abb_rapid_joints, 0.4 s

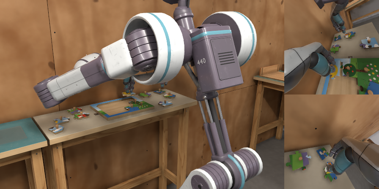R joints 87 62 -74 122 38 -101 105, 652 -337 88, 2 -2 -100, 65 -76 3, 34, tips 22 31 154, 33 85 155, 9 85 155. L joints 83 31 -68 108 60 -64 13, 667 -79 86, 1 -3 -100, -53 84 -3, 1, tips 22 -47 153, 34 -70 155, 9 -67 154. Torso joints 479. Base. Camera -664 704 552, 79 -53 -31, -56 -83 -1
T_ROB_R: MoveAbsJ [86.5,61.5,-74.4,121.8,37.9,-101.0,104.6], vmax, fine, tool0;
T_ROB_R: g_MoveTo 34.2;
T_ROB_R: Set_thumb [21.8,30.6,153.6];
T_ROB_R: Set_index [33.3,85.1,154.7];
T_ROB_R: Set_middle [9.5,85.4,154.6];
T_ROB_L: MoveAbsJ [83.3,31.3,-68.1,108.0,59.6,-64.4,12.7], vmax, fine, tool0;
T_ROB_L: g_MoveTo 1.4;
T_ROB_L: Set_thumb [22.0,-46.7,153.0];
T_ROB_L: Set_index [33.8,-69.9,154.7];
T_ROB_L: Set_middle [9.4,-67.0,154.5];
Set_torso [479.3];
Set_base [0.0,0.0,0.0];

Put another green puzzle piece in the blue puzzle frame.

T_ROB_R: MoveAbsJ [86.5,61.5,-74.3,121.7,38.0,-100.9,104.6], vmax, fine, tool0;
T_ROB_R: Set_thumb [21.9,30.7,153.6];
T_ROB_R: Set_index [33.4,84.6,154.9];
T_ROB_L: MoveAbsJ [82.6,29.7,-68.5,106.3,57.8,-63.5,13.1], vmax, fine, tool0;
T_ROB_L: g_MoveTo 0.0;
T_ROB_L: Set_thumb [21.9,-52.0,151.4];
T_ROB_L: Set_index [33.2,-67.7,154.0];
T_ROB_L: Set_middle [9.2,-64.5,153.4];
Set_base [-0.1,-0.1,0.0];
